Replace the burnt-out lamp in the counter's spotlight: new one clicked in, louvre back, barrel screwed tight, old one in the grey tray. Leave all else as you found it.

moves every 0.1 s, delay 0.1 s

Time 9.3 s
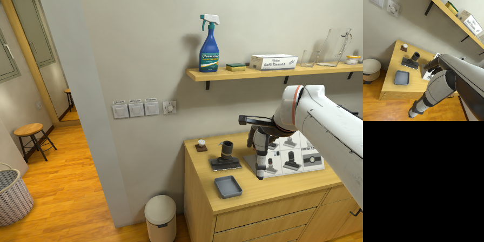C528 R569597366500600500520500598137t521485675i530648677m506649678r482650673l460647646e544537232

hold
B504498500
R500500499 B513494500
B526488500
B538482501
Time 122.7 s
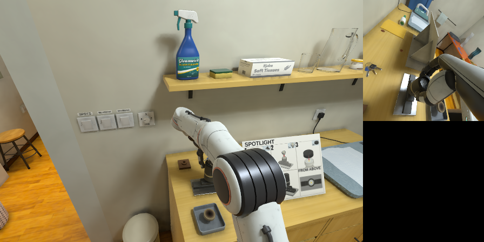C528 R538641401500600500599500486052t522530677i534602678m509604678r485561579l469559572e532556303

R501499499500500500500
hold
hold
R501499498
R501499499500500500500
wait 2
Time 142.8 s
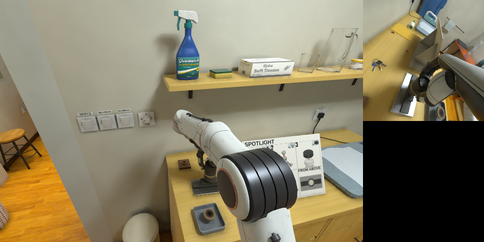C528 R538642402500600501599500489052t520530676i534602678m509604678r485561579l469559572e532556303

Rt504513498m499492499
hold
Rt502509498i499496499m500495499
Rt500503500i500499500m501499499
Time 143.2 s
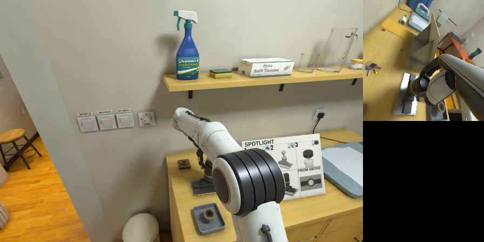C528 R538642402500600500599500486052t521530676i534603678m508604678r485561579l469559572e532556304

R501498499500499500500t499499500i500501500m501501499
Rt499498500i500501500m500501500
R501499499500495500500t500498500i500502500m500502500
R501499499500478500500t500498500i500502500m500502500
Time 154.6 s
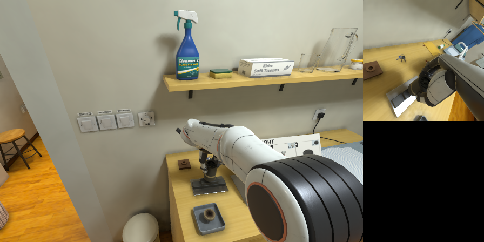C528 R538642402500600500579500562051t519530676i535601678m509603678r486561580l469559572e539543283

Rt508518497i497492499
hold
R501499498500506500500
R501499498500511500500
R501499498500510500500
Rt511518497i498491498
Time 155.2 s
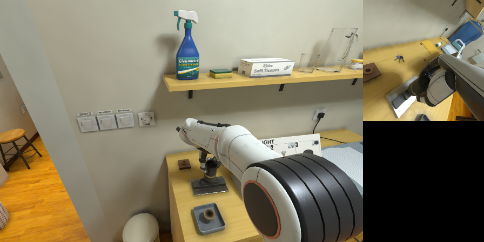C528 R538642402500600500584500554051t516530676i534601678m509603679r486561580l469559572e538544284

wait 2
Rt507510499i498495499m500494499
R501498498t500501500i500499500m500499500
Rt500499500i500501500m500501500
R500497499t500499500i500501500m500502500
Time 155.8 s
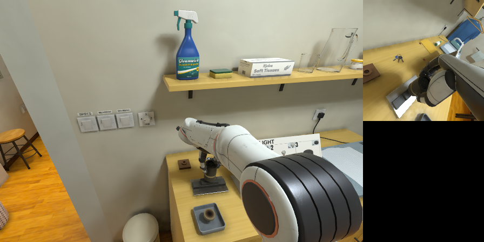C528 R538642401500600500584500554053t517529677i535602678m509604679r486561580l469559572e538544285

R500492499t500498500i499502500m500502500
R500485499t500498500i499502500m500502500
R501472498t502493499i499509499m500507499r500498503l501498503
R501463495500499500500t503499500i500503500m500501499r500498506l501497504
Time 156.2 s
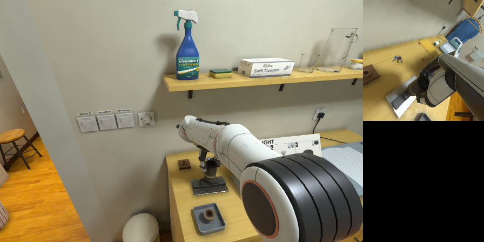C528 R538638401500600500585500553058t516527677i534605679m509606679r486561580l469559572e538543283

R501464487500495500500t503495500i500506500m500505499r500498505l501498507
R501473479500491500500t503492501i500508500m500508500r500496505l500499505
R502482471500487500500t502486500i500513500m500514500r500499507
R502490467500484500500t501483500i500516500m500517500l500500502
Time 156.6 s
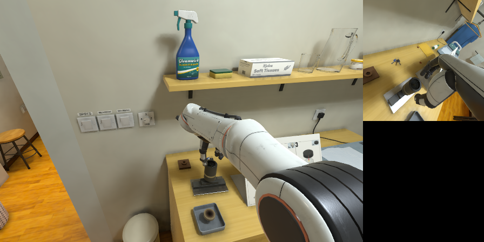C528 R538624395501600501580499561075t520519677i534615678m509615678r486556587l469556579e542538270

R502493464499483501500t501482500i500517500m500517500r500501505l501500502
R502494464499484501500l501500502
R503495469500486500500r500500502l500500502
R502496475500489500500l500500503
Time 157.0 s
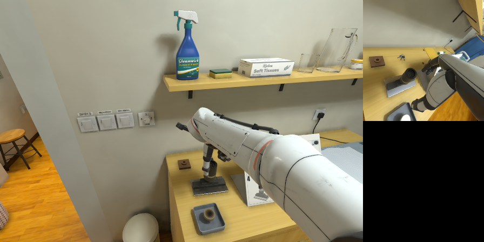C528 R538622381500600500562500578114t521499677i534633678m509634678r486557593l470556582e547535251

R502497483499493500500
R501498490499496500500
R501499495
R501499498499499501500
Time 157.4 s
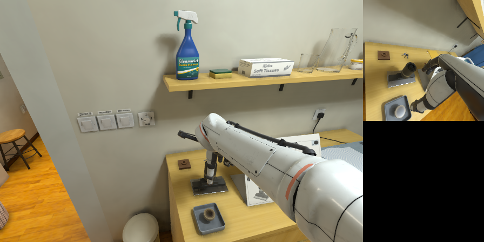C528 R539621374501600500554499584115t522498677i534634678m509634678r486557594l469556584e548535245

hold
hold
hold
hold
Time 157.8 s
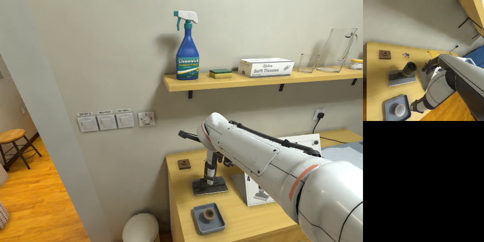C528 R539621374500600500553500585115t522498677i534634678m509634678r486557594l469556584e548535245

hold
hold
hold
hold
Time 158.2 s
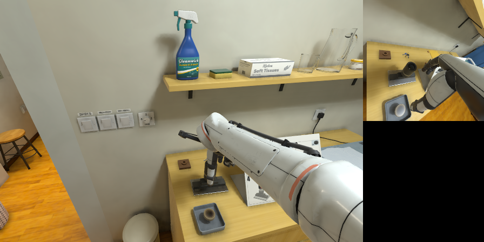C528 R539621374500600500553500585115t522498677i534634678m509634678r486557594l469556584e548535245

hold
hold
hold
hold
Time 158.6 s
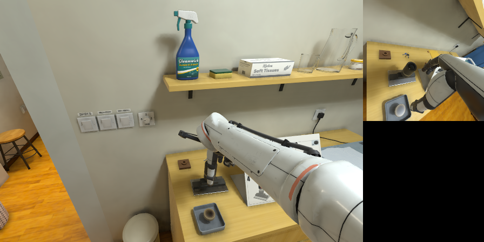C528 R539621374500600500553500585115t522498677i534634678m509634678r486557594l469556584e548535245

done
